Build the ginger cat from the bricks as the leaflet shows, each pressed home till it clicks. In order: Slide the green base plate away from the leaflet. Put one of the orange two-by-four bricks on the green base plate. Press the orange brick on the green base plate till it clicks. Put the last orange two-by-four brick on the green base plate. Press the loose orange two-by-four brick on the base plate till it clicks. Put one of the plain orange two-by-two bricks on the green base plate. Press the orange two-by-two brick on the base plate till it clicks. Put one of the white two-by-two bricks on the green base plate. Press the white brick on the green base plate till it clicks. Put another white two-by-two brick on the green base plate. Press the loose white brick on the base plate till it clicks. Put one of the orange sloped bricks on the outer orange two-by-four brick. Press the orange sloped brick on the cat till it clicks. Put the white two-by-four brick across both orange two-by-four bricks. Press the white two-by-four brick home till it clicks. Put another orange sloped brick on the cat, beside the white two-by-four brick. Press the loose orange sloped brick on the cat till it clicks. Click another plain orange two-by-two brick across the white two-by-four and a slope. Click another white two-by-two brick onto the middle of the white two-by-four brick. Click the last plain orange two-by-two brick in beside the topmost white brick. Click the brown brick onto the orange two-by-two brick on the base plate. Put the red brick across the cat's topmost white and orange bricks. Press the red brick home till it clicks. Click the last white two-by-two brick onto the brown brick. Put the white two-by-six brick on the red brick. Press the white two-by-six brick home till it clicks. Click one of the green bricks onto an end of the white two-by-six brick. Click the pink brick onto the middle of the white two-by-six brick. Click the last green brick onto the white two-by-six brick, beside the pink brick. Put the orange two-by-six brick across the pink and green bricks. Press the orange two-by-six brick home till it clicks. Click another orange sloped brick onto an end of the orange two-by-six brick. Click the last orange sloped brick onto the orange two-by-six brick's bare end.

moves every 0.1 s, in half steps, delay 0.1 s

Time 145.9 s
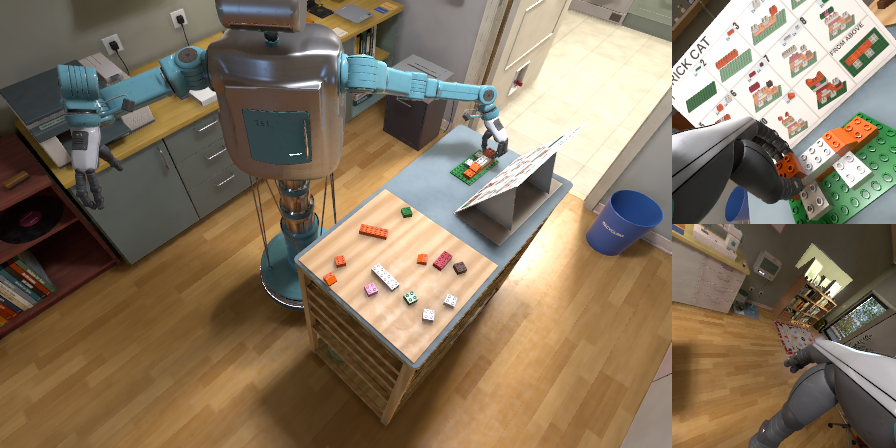C553 R367663402500600500492500400096t515488623i521606624m504606625e332661468 L645758530500600500433500574028t515475624i524433626m506433625e563694544

L500506500
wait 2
Lt501484497i499508498m499507498
L500508500t502474492i499513496m499511495
L500512500t503470490i498515495m499513494
L500516500m500512495
L500520502500500502500
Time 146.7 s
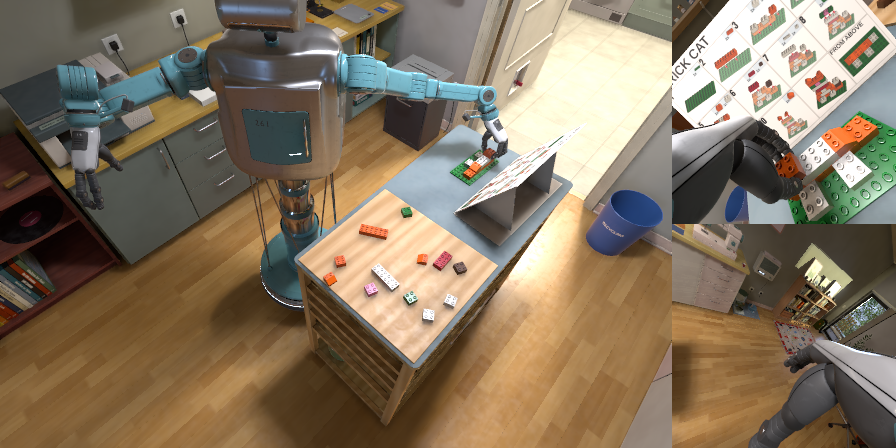C553 R366663402500600500492500400096t515488623i521606624m504606625e332661468 L645758530500600500433500574026t515475624i524435625m506434624e563694543

L500522502
hold
hold
hold
L500508500t501484496i499507498m500506498
L500500500t500499500i500500501m500501500
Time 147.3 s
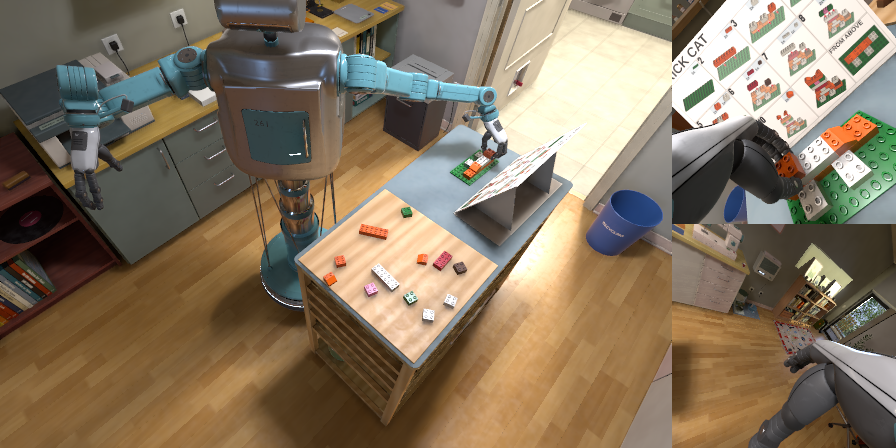C553 R366663402500600500492500400096t515488623i521606624m504606625e332661468 L646759530500600500433500574026t515475624i524435625m506434624e564694542

L500500500t500501500i500499500m500499500
Lt500501500i500499500m500499500
Lt500501500i500498500m500498500
L500498502t500502500i500497500m500497500
L500478500t500508500i500490500m500491500
L496458496t500510500i500488500m500489501
